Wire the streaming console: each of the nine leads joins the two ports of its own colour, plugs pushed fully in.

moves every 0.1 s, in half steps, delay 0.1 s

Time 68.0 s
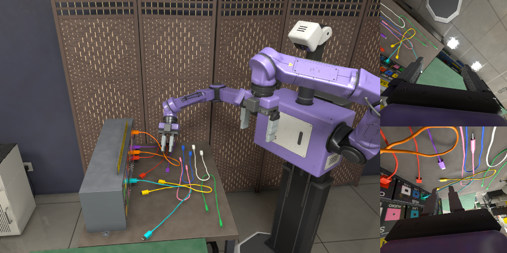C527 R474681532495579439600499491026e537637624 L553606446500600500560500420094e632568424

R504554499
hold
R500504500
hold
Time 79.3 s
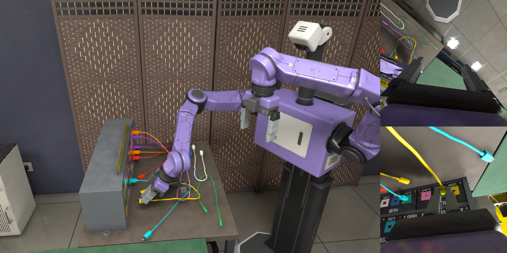C527 R457688458439579496508501400015e505618540 L553606446500600500560500420094e632568424

R462528480
hold
hold
R499502503
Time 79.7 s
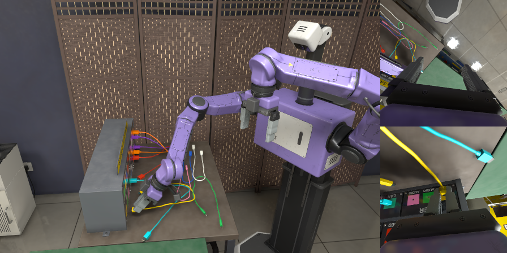C527 R451692453439579493512500401015e507623534 L553606446500600500560500420094e632568424

hold
hold
R498500501
hold
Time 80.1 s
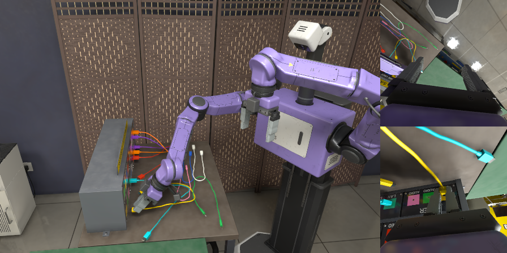C527 R451693454439579493512500401015e507623534 L553606446500600500560500420094e632568424

R496500499
R491500497
R486502496
R482500497
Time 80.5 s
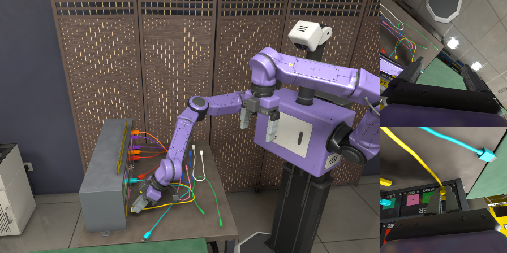C527 R450693454439579493512500401015e507623534 L553606446500600500560500420094e632568424

R482500497
R480500498499500503500
R476502497499500498500
R472504496501500496500
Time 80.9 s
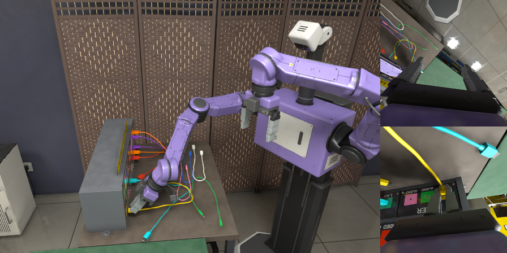C527 R448693453439579493512500401015e508624532 L553606446500600500560500420094e632568424

R467508496499500503500
R465512496498500513500
R472514496497500516500
hold
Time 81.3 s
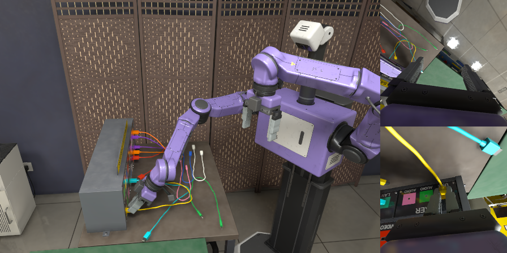C527 R446693453439579493512500401016e509626531 L554605447499600500560500420094e632567424

hold
R472512496499500504500
hold
hold
R483504499500500500500
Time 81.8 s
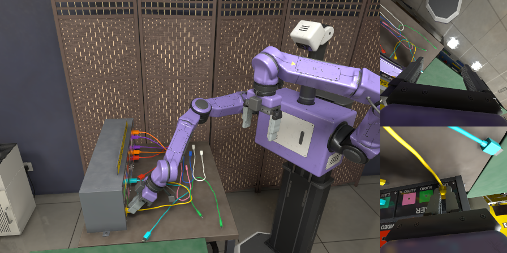C527 R446693453437577493512500401016e509626531 L554605447499600500560500420094e632568424

R494500500501500496500
R498498501
R500498500499500498510
hold
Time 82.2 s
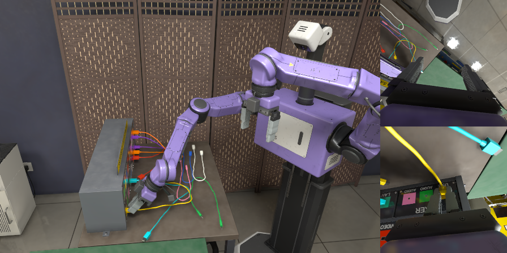C527 R446693453439579493512500401016e508624532 L553606446500600500560500420094e632568424

hold
R502500499
R504498501
R520480504e493488517
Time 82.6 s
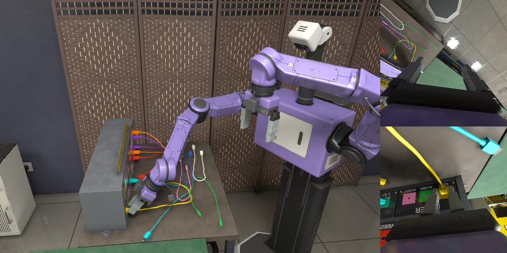C527 R446693453439579493512500401026e508624532 L553606446500600500560500420094e632568424

R540460506501496502493e488472529
R556458505501480502500e483464552
R564472505500458500500e478468570
R566490504499442498500e476480585
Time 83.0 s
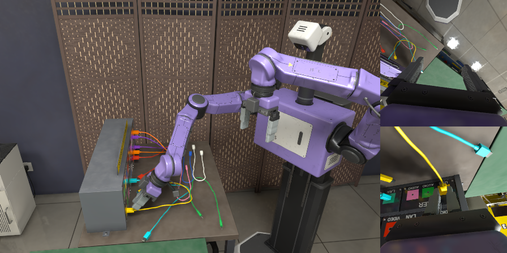C527 R452688453439579491515500401019e507620536 L553606446500600500560500420094e632567424

R567498506500434500500e479490586
R567502506500432500500e483498581
R571502505500430500500e488500575
R571500505499430498500e491506572
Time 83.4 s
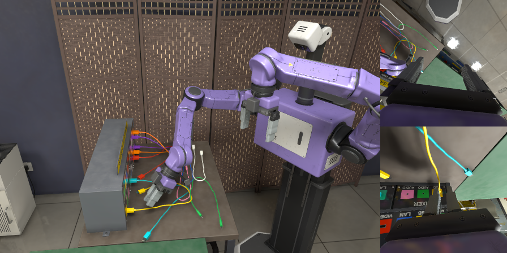C527 R464686454447579469551500414019e503618551 L553606446500600500560500420094e632568424

R573502505499430498500
R571502507500432500500
R572502509500432500500
R572502509500432500500
